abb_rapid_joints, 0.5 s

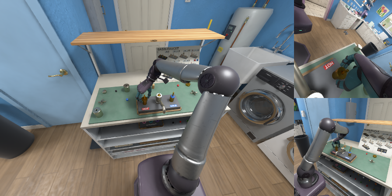R joints 29 33 43 83 15 82 -109, 487 98 93, 1 1 -100, -43 90 0, 46, tips 15 16 124, 24 78 125, 6 78 125, -10 40 66, -22 39 59. Torso joints 553. Base. Head -7 46. Camera 23 143 580, 69 -9 -72, -13 -99 0
MoveAbsJ [29.2,32.6,43.0,83.4,14.6,81.6,-108.5], vmax, fine, tool0;
g_MoveTo 46.4;
Set_thumb [15.1,16.3,124.4];
Set_index [24.1,77.6,125.5];
Set_middle [6.2,77.9,125.3];
Set_ring [-9.7,40.2,65.9];
Set_little [-21.7,39.5,59.5];
Set_torso [553.2];
Set_base [0.0,0.0,0.0];
Set_head [-7.5,45.8];

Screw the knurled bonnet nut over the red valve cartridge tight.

MoveAbsJ [27.9,34.3,43.3,81.2,12.3,84.9,-110.3], vmax, fine, tool0;
g_MoveTo 43.9;
Set_thumb [15.0,18.9,124.4];
Set_index [24.1,75.2,125.5];
Set_middle [6.2,74.3,125.3];
Set_ring [-9.7,40.3,65.3];
Set_little [-21.3,39.4,58.9];
Set_base [0.0,-0.1,0.0];
